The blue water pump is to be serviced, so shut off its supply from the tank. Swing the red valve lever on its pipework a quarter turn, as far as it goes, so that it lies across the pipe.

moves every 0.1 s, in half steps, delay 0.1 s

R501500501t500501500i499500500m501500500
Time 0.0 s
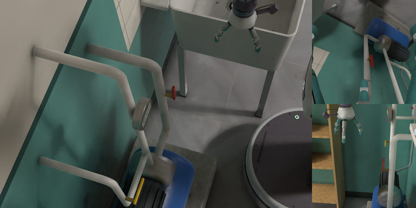C567 R524824435499600500470500405119t500431623i559534623m441534623e572738423

R496508499501498504500t500512500i490494500m510494500
R487520493504494513500
R478536485505490523500t500510499i491495499m509495499
R469548480507488530500t500507499i491495499m509495499
R466554477508488534500t500506500i490494500m510494500
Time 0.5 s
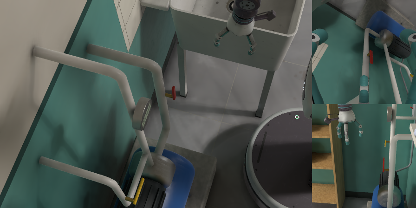C567 R520831432486599503476499403095t500445623i547527623m453527623e571739422

R464556477506488535500t500505500i489494500m511494500
R462556475506488535500t500505500i489494500m511494500
R464556474505488537500t500507500i490494500m510494500
R464556474505488537500t500508500i495497500m505497500
R462556475505488537500t500509500i496498500m504498500
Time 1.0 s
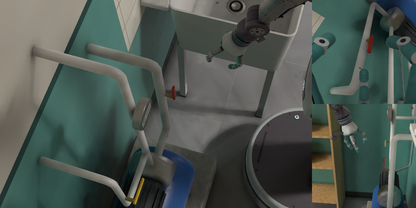C567 R509845426456590505486499401066t500455623i532519623m468519623e560744420

R461554477504490538500t500509500i496498500m504498500
R461554477504490538500t500501500i498499500m502499500
R461554477504490538500t500510498i485491496m515491496
R459552478504490538500t500505500i499499500m501499500
R458550479502492540500
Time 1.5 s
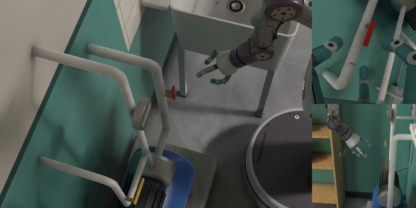C567 R497860419427568502496499400045t500467622i524514622m476514622e540762418

R459550481502492540500
R458548482501494538500
R456544484501494538500
R456542487501496538500
R456538489501496541500
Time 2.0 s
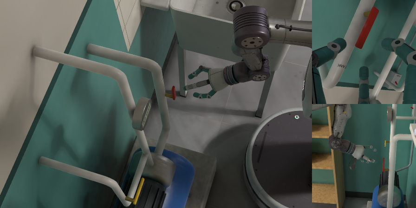C567 R485870414410544499501499400052t500467623i528516623m472516623e526789415

R456532492501496538500
R462524495501498533500
R470516498500498525500
R477510500500500520500
R487506501500500511500
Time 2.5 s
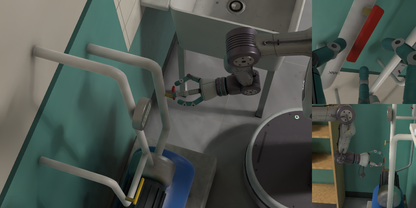C567 R476875412402519497503500400052t500467623i528516623m472516623e524808414

hold
hold
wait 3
R504496504
hold
hold
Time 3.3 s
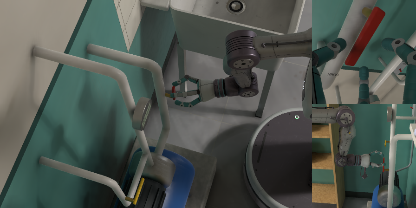C567 R475875412402518497503500400052t500467623i528516623m472516623e524809414

hold
R498500507t500505500i496497500m504497500
R496500510499502501500t500511500i490495500m510495500
R497498508t500512500i490494500m510494500
R500498506t500512500i489494500m511494500
Rt500503499i496498499m504498499
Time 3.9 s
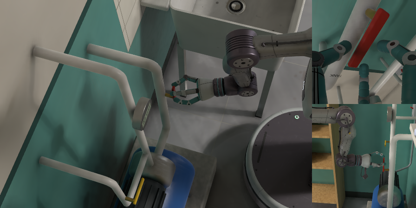C567 R474875413401517498502499400032t500478623i520512623m480512623e524809415

Rt500507497i490494496m510494496
Rt500512495i486492492m514492492
R503498503497500500500t500514494i484491491m517490491
R504498507492502500500i489493494m514492492
R504498513483506500500t500515493
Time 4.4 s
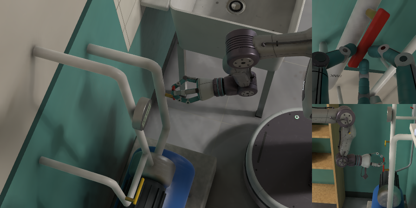C567 R474875413402517498502498400016t500482622i511506620m489507621e524809415

R504498516472508500500i491494495
R505500517465510501500i491494495m510493494
R507500519463510502500i491494495m509493494
R505502520463510502500i492494495m509493494
R505502520462510501500i492493495m509493494
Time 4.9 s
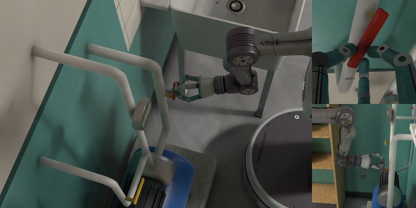C567 R475875417401517501494472404015t500482622i510506620m490506620e524810417

R507504519462510501500i492493495m508493495
R507504519463510502500t500516492i493493495m507493495
R507506519463510502500i493493496m507493496
R505506517463510502500i493492496m506492496
R505508517463510502500i494492496m505492496
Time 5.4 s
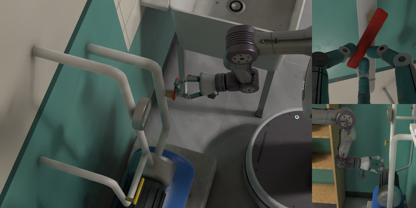C567 R476877421402517504486439422014t500481623i510506620m491505620e524811419

R505508517463510502500i494492496m505492497
R505510517463510502500i495492496m504492497
R504510516463510502500i495491496m504492497
R504510516463510502500i495491496m503492497
R504512516463510502500i496491496m503492497
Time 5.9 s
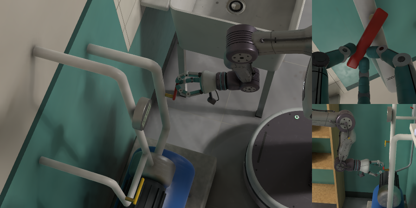C567 R477879423402517506482419444013t500481623i510506620m491505620e524814421

R504512513462510504500i496491496m502492497
R504514513462510504500i496491496m502492498
R504514513463508502500i497490496m501492498
R503514511463508502500t500517491i497490496m501492498
R504514510462508504500i497490497m500492499
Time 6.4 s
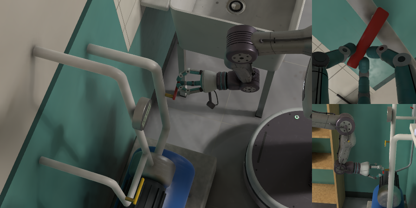C567 R478882426402517508482405476013t500481623i510506620m492505619e525817422

R503516509462508504500i498490497m500492499
R503516509463508502500i498490497m499492499
R503514506470506501500t500518491i498490497m499492499
R503510506479504501500i498490497m498492499
R501506504489502500500i498489497m498492499
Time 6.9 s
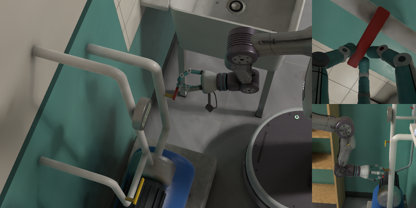C567 R478886427402517509484402508013t500481623i510506620m491505619e525821423

Ri498489497m499492499
Ri498490497m499491499
Ri498490497m499491499
Rt500514493i497495498m499494499
R503504503t500505498i500497499m500498500
R506506503t500499500i501501500m499501500
R507506502t500497500i503502500m497502500
R507506502t500495500i505503501m495503501
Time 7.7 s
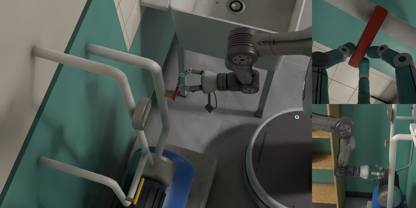C567 R478886427402517509484402510017t500479623i511506620m489506619e525821423

R510504502t500485500i518510502m483510503
R510502502t500488500i516510503m479512503
R513498502500500497500m479512502
R521494502499500496500i506504501m489507501
R544490499499500490500m499501500
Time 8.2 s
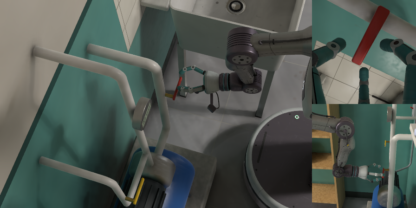C567 R481886427402519509482402511056t500466623i528516623m466519623e525820423

R565486495499500487500m504498500
R584484494497500483500
R591484493499500482500
R581486494499500482500
R562490495499500484500
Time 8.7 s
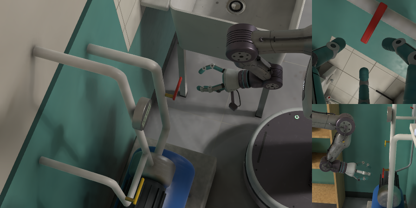C567 R501883425406534509467406512055t500466623i529517623m470517623e525816423

R537494498
hold
hold
hold
hold
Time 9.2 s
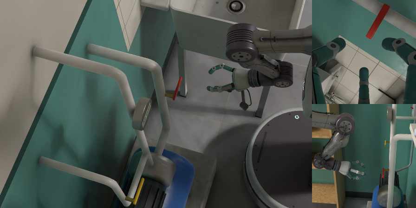C567 R505883424408537509464408512055t500466623i529517623m470517623e525816423

hold
hold
hold
hold
hold
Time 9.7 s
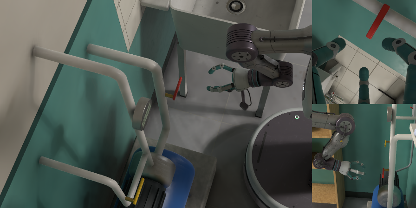C567 R505883424408537509464408512055t500466623i529517623m470517623e525816423

done
